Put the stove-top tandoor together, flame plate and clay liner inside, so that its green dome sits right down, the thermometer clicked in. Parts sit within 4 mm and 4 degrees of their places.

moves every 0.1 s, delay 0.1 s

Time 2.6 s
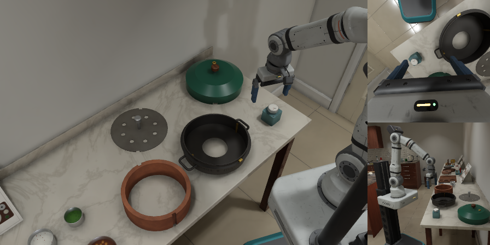C548 R577721475500600500404500471110e618610412

hold
B504500504
B514500515
B525501531
R498501502 B533501545
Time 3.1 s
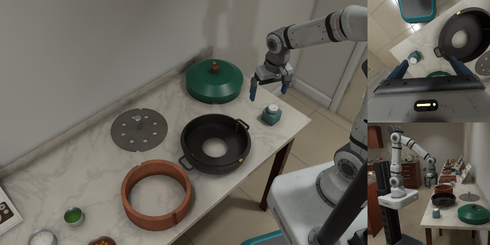C548 R574721478500600500405500470110e617610415

B535501552
R500500499 B532502553
B523502543
B511503527
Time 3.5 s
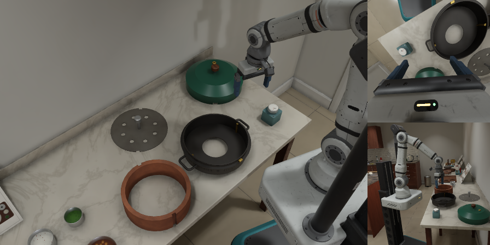C548 R560722485500600500408500460110e610610426

R501499499
R502499499
hold
hold
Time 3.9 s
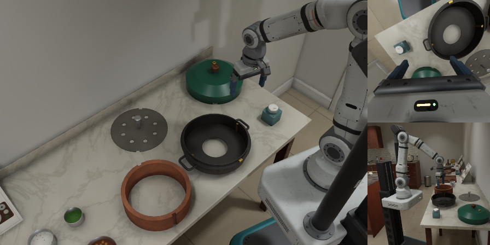C548 R558721484500600500409500458110e609610429

hold
hold
R492502500500498500460 B500500500
R482504501500495500460
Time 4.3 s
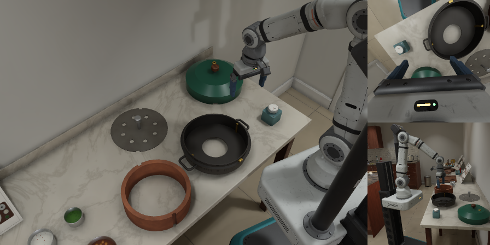C548 R558722485500600500409500457110e609610429

R470507502500491500460
R461509502500488500460
R454511502500486500460
R449513503500485500500
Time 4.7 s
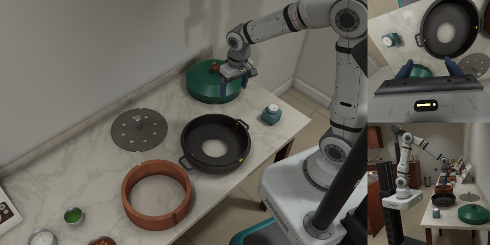C548 R544725485501600500417501445079e601612434

R448513502500485501500
R448513502500485501500
R448513503500485501500
R448513503500485501500
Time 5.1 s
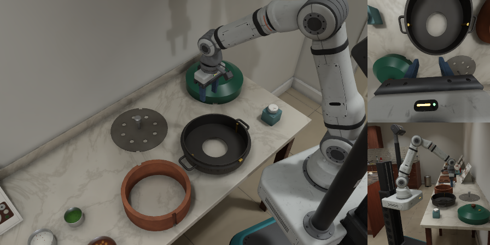C548 R521731486501600500431501427052e585618441

R448513502500484500500
R448512502500484500500
R448513503500485501500
R448513503500485501500
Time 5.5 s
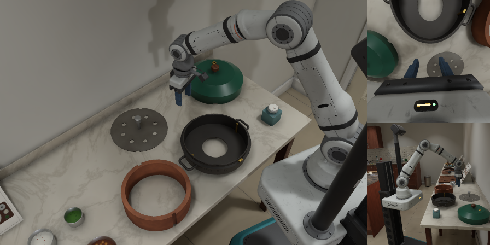C548 R498736487501600500450500413052e568629447

R449514503500485501500
R449515502500485501500
R450517503500485501500
R451520503500485501500
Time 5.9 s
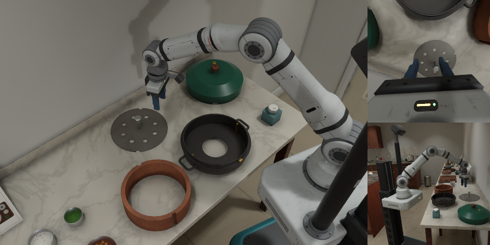C548 R476742488501600500471500404052e553643450

R456525502500485500500
R463527502500487500500
R475525502500490501500
R486521501500494501500
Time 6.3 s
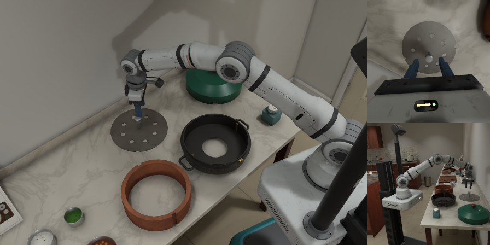C548 R458753489501600500492500400052e539664453

R494514500500497501500
R498509500
R500504500
R500501500
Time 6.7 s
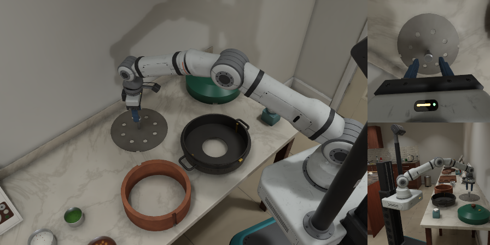C548 R455759489501600499496499400052e535671454

R500500500
R500500500500499500500
hold
R500500500
hold
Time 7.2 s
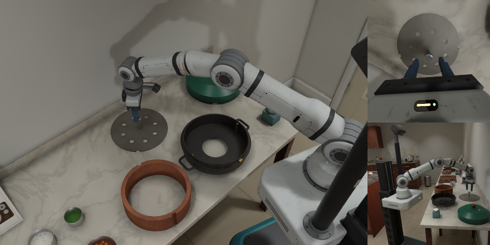C548 R455759489500600499497499400052e535671454

hold
R499505500
R499512501
R499518501
R500519500501500499500
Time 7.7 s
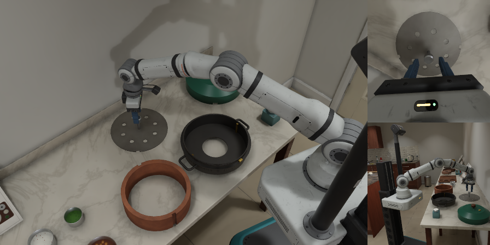C548 R455763490500600499497499400052e535673454

R500518500
R500516499500500500460
R501512500500500500460
R500506500500500500460
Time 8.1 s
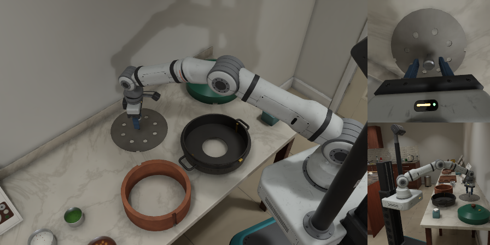C548 R455770490501600500497500400052e533678454

R500502500500500500460
R500501500500500500460
hold
hold
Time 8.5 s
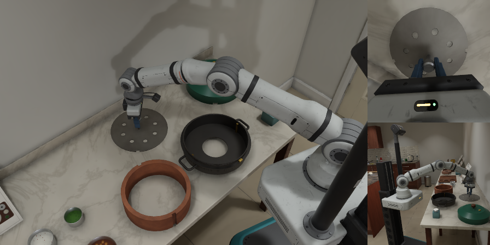C548 R455771490501600500497500400028e533679455

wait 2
R500493500
R501486500
R502471499500503501500
R504458498500506501500
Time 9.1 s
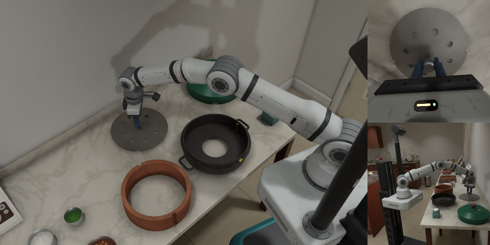C548 R455769490502600500496500400028e533678454

R512448495501509501500
R523450492500513500500
R536460487500515500500
R545475484500516500500
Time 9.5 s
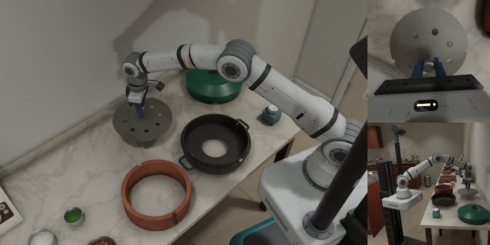C548 R462751487501600500480500402028e539662452

R550487483500516500500
R551492483500516499500
R552494482500515499500
R551495482500515500500
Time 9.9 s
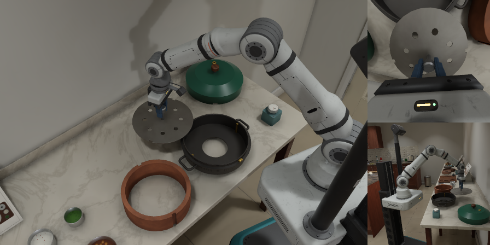C548 R484747480501600500456501410028e553641447

R551495482500516500500
R551495482499516499500
R551496482499515499500
R550497482500515499500
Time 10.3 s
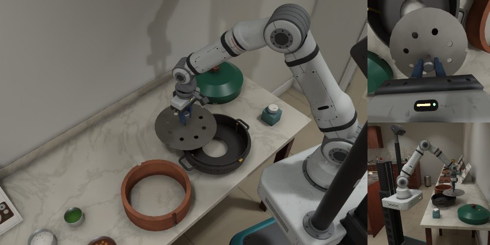C548 R506747472500600500436500423028e566628442

R548497483500514499500
R543498484500513500500
R534499488500509500500
R524499491500505499500
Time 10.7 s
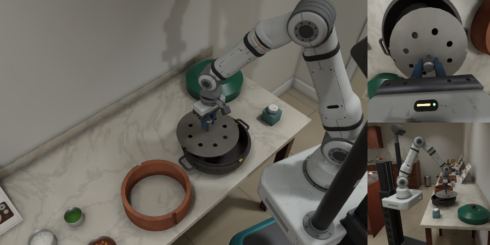C548 R526748465500600500421500439028e578620438

R514499495
R507499497
R503498499
hold
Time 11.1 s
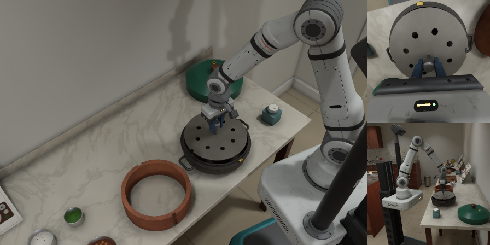C548 R531749463501600500419501441028e581618436

hold
R501496500
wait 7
R501496499
hold
hold
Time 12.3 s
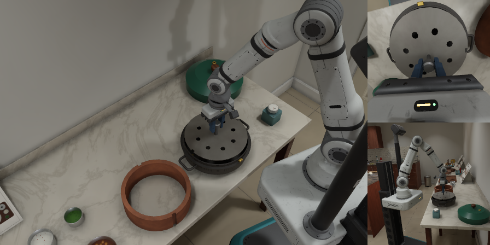C548 R531750464501600500419501441028e581618436

hold
R501497500
R501498499
R501499498
R501500499
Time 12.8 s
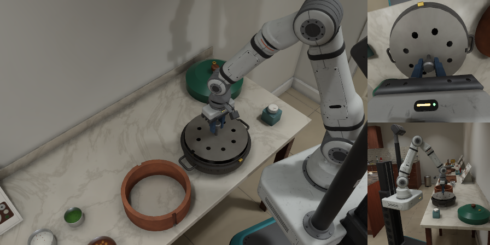C548 R532750463501600500419501441028e581619436

R501501500
R501501500
R500501500
R500501499
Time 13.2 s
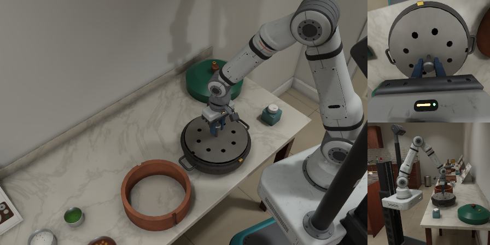C548 R532752463501600500419501441028e580619437

R500501499
R501501499
R501501500
R501502500
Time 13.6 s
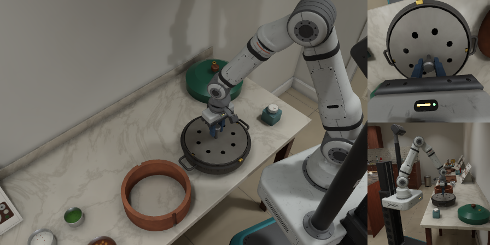C548 R532755463501600500419501441028e578620438

R500502500
R500501500
R501501500
R501501499
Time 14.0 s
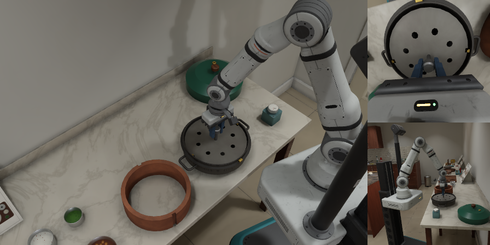C548 R532757463501600500419501441028e576621439

R501501499
R500501500
R500501500
R500501500
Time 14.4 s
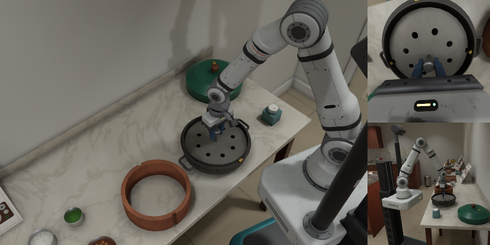C548 R532759463501600500419501441028e575622440

R501501499
R501501499
R501501500
R500501500
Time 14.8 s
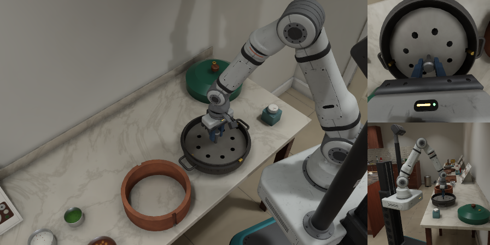C548 R532762463501600500419501441028e573624441

R500501500
R501501499
R501501499
R501501500
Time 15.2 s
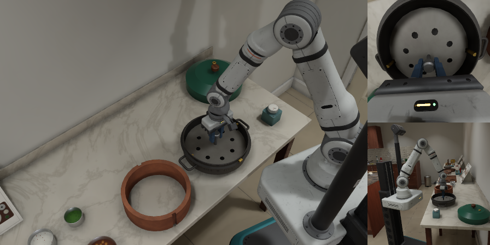C548 R532764463501600500419501441028e571625441

R500501500
R500501500
R500500499
R501500500
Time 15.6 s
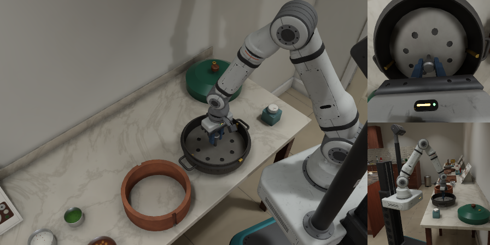C548 R532766463501600500419501441028e570626442

hold
R501497500
hold
hold
R500500499500500500513
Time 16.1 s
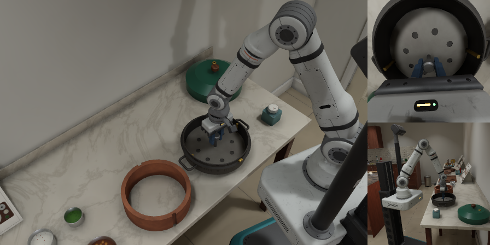C548 R532767463501600500419501441028e569627443

hold
hold
hold
hold
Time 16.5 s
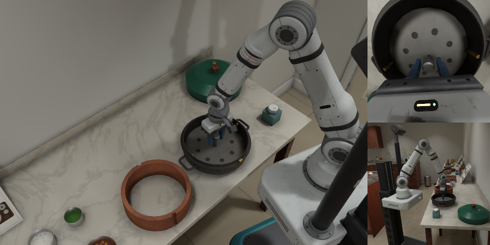C548 R532767463501600500419501441041e569627443

hold
hold
R501492500
R500481500
R499469499
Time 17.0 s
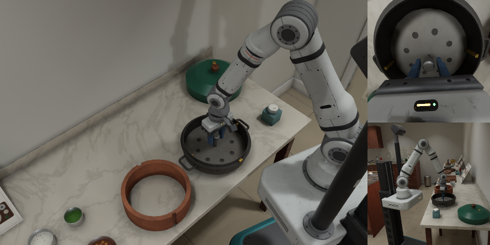C548 R532765463501600500419501441041e570626442

R497463495500501500500
R489468481500504500500
R479477467500506500500
R473488458500507500500
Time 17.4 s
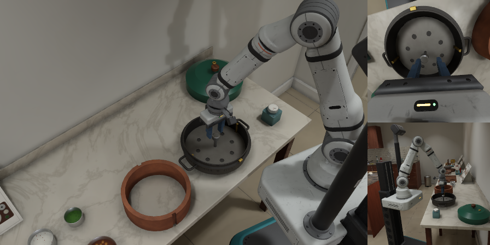C548 R529751457501600500417501444041e579619436

R472496456500507500500
R472501455499507500500
R472502454499507500500
R472504455499507500500
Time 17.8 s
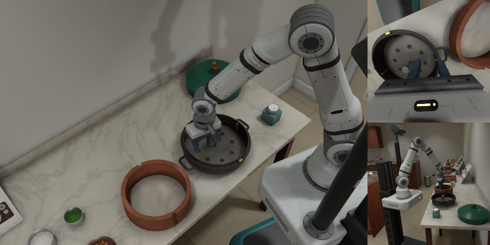C548 R517749438501600500412501453041e575620427

R473506457500507501500
R477510464500506501500
R483513472499505500500
R490513484499503500500
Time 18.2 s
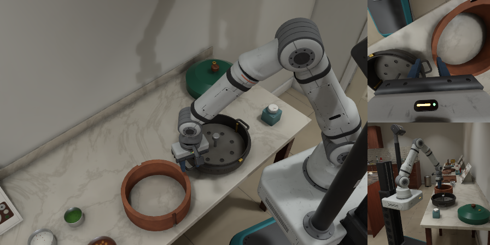C548 R506753421501600501408501462041e567624419

R495510493
R498506497
R500504499
hold
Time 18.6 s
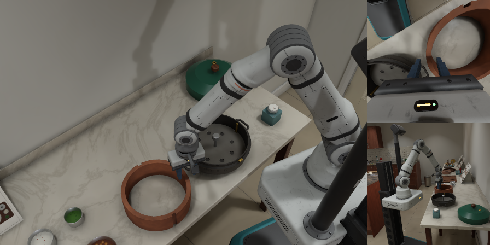C548 R504757418501600500407501463041e562627417

hold
hold
R500508500
R499517500
R499522500501500499500
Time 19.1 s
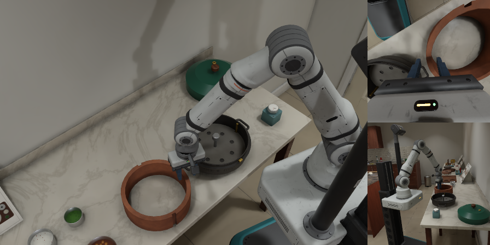C548 R504758418501600500407500463041e561627417

R500522500501500499460
R500516500
R500510500
hold
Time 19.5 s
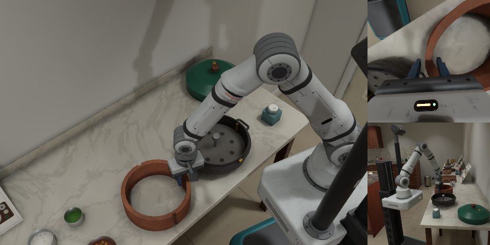C548 R504767418502600501407502463040e555632417

hold
hold
R500500500
hold
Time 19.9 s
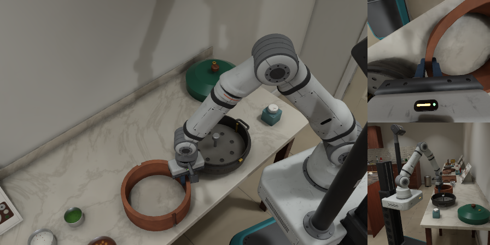C548 R504768418501600500407501464016e555633417

hold
R500493500
R500486501
R499473503500496500500
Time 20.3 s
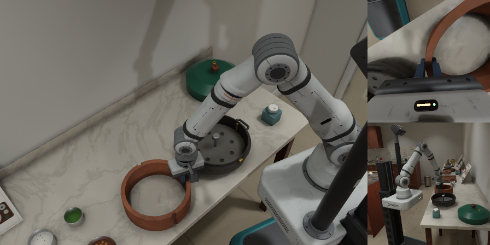C548 R504767418502600501407503464016e555632417

R497464507499492503500
R493459513498487506500
R494455518497484506500
R497459523497482505500
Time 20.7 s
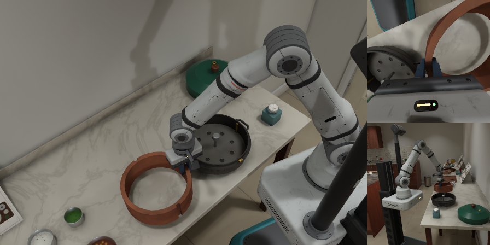C548 R503754423505600503414506449016e561628418

R500466526497482505500
R504474530497483504500
R506479532497483504500
R508485533497483504500
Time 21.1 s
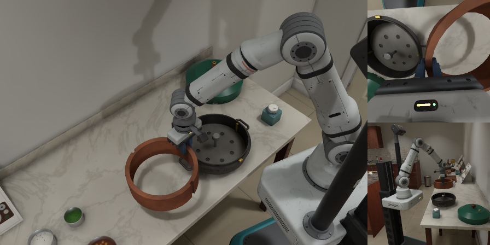C548 R504742435504600503432505427016e570622422

R509490533497483503500
R509494533496483502500
R508496532496483502500
R507496531496483503500
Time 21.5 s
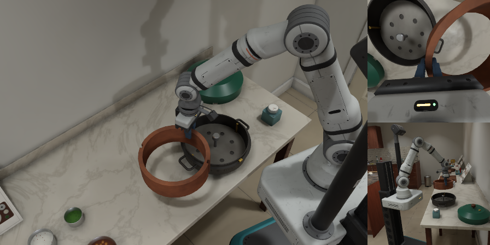C548 R508739450503600503455505411016e573621428

R507496529495483502500
R507496528495483501500
R507496527495483501500
R508496525495482501500
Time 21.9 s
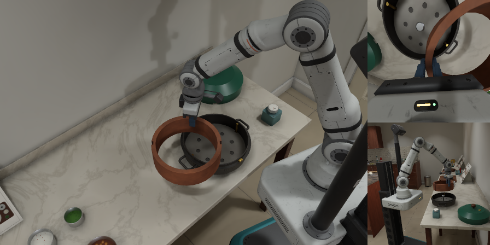C548 R510739463502600504482504402016e574621434

R507496523495482501500
R507497522496483500500
R507498522496483500500
R507498521495483499500
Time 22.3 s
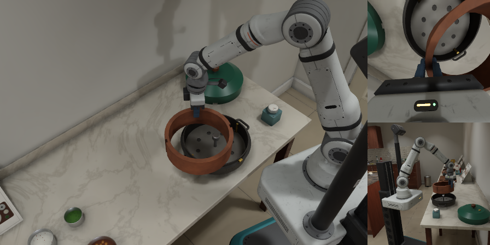C548 R513740474501600504510504401016e575622438

R507498519495483499500
R508500517495483499500
R509502516495484498500
R509505513495487497500
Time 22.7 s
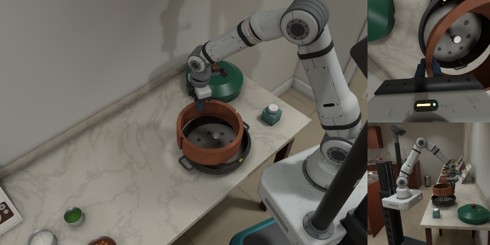C548 R516741483500600503537503407016e576623443

R509506510496492498500
R507504505496497498500
R505501501495499497500
R502499499
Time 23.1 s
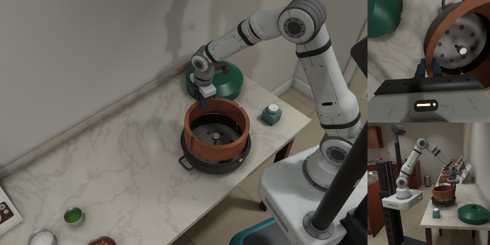C548 R518745488500600503548503412016e575624446

R501498499494500497500
R502497498494500497500
R502496498494500496500
hold
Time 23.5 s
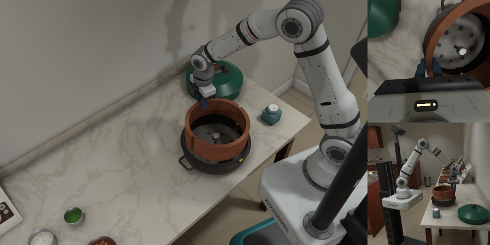C548 R519746488501600501548500412016e574625448

hold
R502496498495500498500
R502496498495500497500
hold
